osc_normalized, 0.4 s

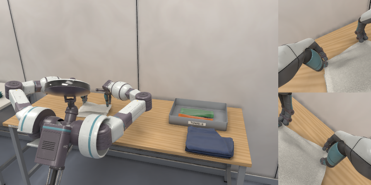R 920 114 838, 1 7 -100, 96 29 3, 34, tips 21 31 153, 30 85 155, 6 85 154. L 874 322 864, 7 -8 -99, -98 -19 -6, 1, tips 23 -49 152, 30 -70 154, 6 -70 154. Base. Camera -904 -743 1799, 88 27 -40, 28 -96 -2

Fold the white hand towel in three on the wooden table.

[0.000, 0.000, -0.071, 0.000, 0.000, 0.000, 0.32, 0.000, 0.000, 0.000, 0.000, 0.000, 0.000, 0.000, 0.000, 0.000, 0.014, 0.002, -0.028, -0.002, 0.000, 0.020, 1.00, 0.000, 0.000, 0.000, 0.000, 0.000, 0.000, 0.000, 0.000, 0.000, 0.000, 0.000, 0.000]
